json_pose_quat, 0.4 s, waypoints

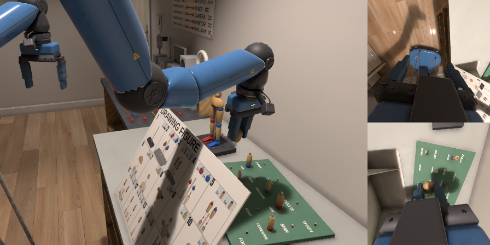R 394 -564 970, 14 9 -99, 54 -84 0, 28. L 512 13 1061, 0 0 -100, 0 -100 0, 94. Base. Camera -329 -408 1325, 91 0 -41, 1 -100 3
{"right": {"position": [0.394, -0.564, 0.970], "rotation": [0.022, -0.956, -0.279, -0.081], "gripper": 0.028}, "left": {"position": [0.512, 0.013, 1.061], "rotation": [0.000, -1.000, 0.000, 0.000], "gripper": 0.094}, "base": [0.000, 0.000, 0.000]}

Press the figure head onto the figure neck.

{"right": {"position": [0.516, -0.517, 1.062], "rotation": [0.008, -0.992, -0.096, -0.086], "gripper": 0.000}}
